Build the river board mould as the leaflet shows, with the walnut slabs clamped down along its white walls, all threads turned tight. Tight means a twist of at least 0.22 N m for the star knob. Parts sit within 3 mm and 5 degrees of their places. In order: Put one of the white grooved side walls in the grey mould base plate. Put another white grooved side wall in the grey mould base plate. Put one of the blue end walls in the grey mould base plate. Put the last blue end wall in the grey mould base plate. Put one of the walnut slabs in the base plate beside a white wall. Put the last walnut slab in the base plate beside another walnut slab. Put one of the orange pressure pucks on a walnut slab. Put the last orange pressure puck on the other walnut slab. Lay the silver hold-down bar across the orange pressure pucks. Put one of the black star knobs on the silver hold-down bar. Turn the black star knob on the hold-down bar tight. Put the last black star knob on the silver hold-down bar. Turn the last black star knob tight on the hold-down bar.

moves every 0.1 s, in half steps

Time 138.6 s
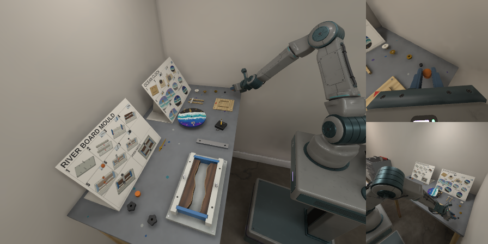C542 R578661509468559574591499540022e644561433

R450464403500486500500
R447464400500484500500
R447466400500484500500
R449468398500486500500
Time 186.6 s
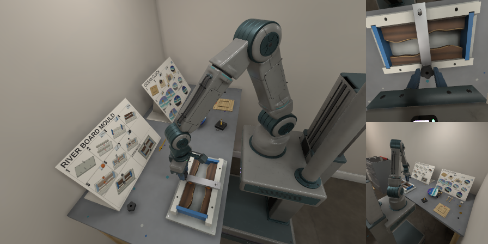C542 R490657342501600500456501410033e548538368

R497498502501608502500
R497498502500610500500
R498498504500610500500
R498498504501610502500
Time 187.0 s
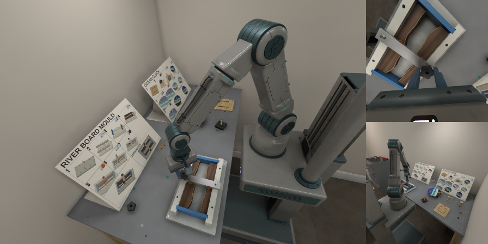C542 R489657341501600500406501466033e550538364

R498498504501610502500
R500498503500610500500
R501498504500610500500
R501498504502610499500
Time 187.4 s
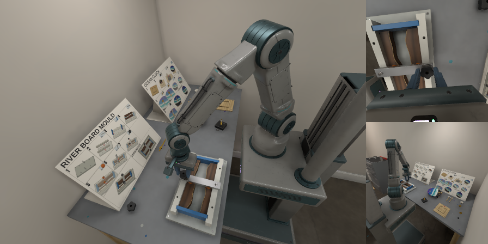C542 R489657342500600500409500542033e551538360

R501498504502606499500
R502498503502588499500
R502498503500564500500
R502498503500536500500
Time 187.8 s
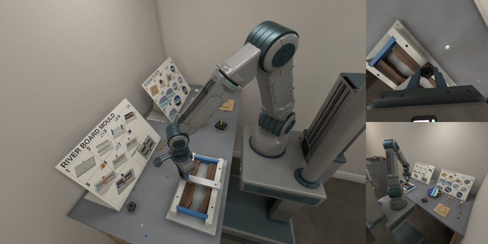C542 R489657342500600500446500584033e553539356

hold
hold
hold
R502498503502498499512
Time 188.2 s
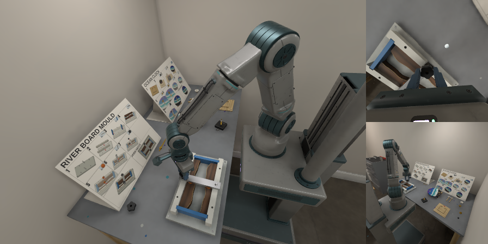C542 R489657342500600500449500586034e553539356

R502500503502494499500
R501500502500478500500
R500502500500454500500
R500500500500426500500
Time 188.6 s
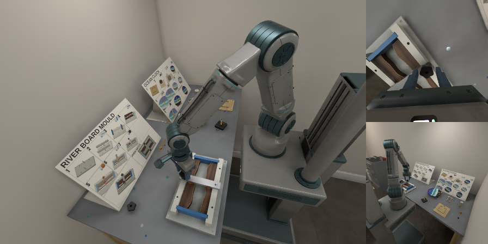C542 R489657342500600501431500573045e552538356

R500500500500404500500
R500500500500392500500
R500500500500390500500
R500498500500390500500
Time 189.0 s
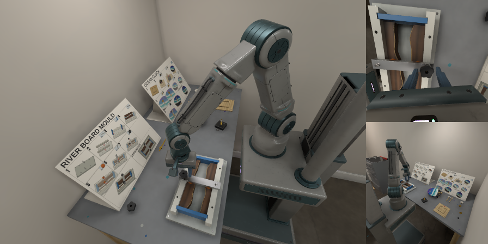C542 R489657342500600501400500506045e551538361

R501498502500390500500
R501500502500390500500
R501500502502390499500
R500500500502392499500
